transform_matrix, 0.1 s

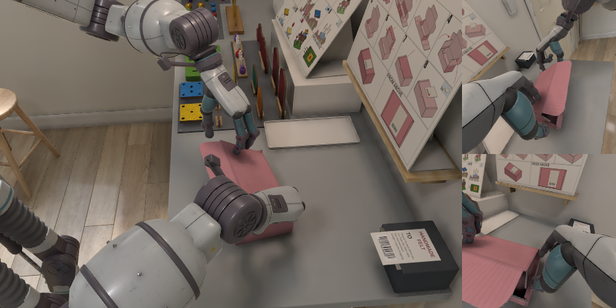R 655 -118 83, -9 42 -90, 98 20 0, 34, tips 21 20 153, 22 94 154, 8 54 90. L 573 74 144, -12 -3 -99, -78 62 7, 63, tips 21 -17 153, 29 -100 154, 6 -99 155. Base. Camera 554 -675 775, 3 74 -67, 100 -7 -2
right matrix: -0.180 0.980 -0.085 0.655 0.887 0.199 0.417 -0.118 0.426 -0.001 -0.905 0.083; gripper: 0.034; thumb: 0.021 0.020 0.153; index: 0.022 0.094 0.154; middle: 0.008 0.054 0.090
left matrix: -0.612 -0.782 -0.118 0.573 -0.785 0.618 -0.030 0.074 0.096 0.074 -0.993 0.144; gripper: 0.063; thumb: 0.021 -0.017 0.153; index: 0.029 -0.100 0.154; middle: 0.006 -0.099 0.155
base: 0.000 0.000 0.000

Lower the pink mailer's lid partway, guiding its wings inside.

right matrix: -0.174 0.982 -0.079 0.653 0.889 0.191 0.415 -0.115 0.423 0.002 -0.906 0.067; gripper: 0.032; thumb: 0.021 0.021 0.153; index: 0.021 0.093 0.154; middle: 0.008 0.054 0.091
left matrix: -0.541 -0.810 -0.226 0.570 -0.838 0.543 0.059 0.064 0.075 0.221 -0.972 0.150; gripper: 0.069; thumb: 0.021 -0.013 0.153; index: 0.030 -0.104 0.154; middle: 0.006 -0.103 0.155
